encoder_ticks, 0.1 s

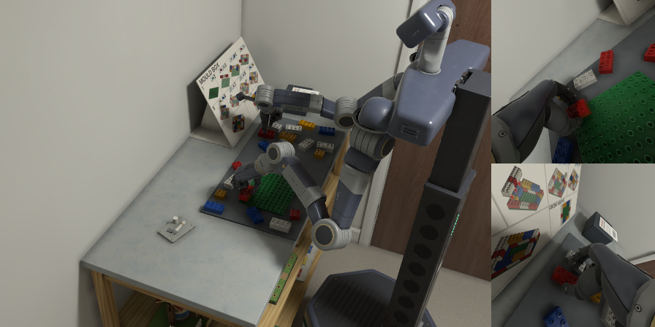R joints -16 54 -19 42 -22 -101 97, 612 -108 51, 0 0 -100, 28 -96 0, 38, tips 15 20 125, 24 74 126, 7 74 125, -10 40 66, -21 39 60. L joints 78 31 -90 111 12 -77 34, 463 251 45, 0 0 -100, -98 -19 0, 26, tips 15 -26 124, 24 -66 125, 7 -67 125, -10 -43 56, -22 -42 51. Torso joints 604. Base. Camera -300 1441 1269, 43 -66 -62, -83 -56 3
1864,2666,1836,2531,1802,893,3152,38,15,20,125,24,74,126,7,74,125,-10,40,66,-21,39,60,2931,2396,1024,3309,2182,1175,2430,26,15,-26,124,24,-66,125,7,-67,125,-10,-43,56,-22,-42,51,604,0,0,2048

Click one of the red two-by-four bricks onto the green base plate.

1864,2666,1836,2531,1802,893,3152,38,15,20,125,24,74,126,7,74,125,-10,40,66,-21,39,59,2930,2390,1021,3303,2173,1178,2434,11,17,-46,118,22,-55,122,6,-57,122,-10,-43,55,-21,-42,51,604,0,0,2048
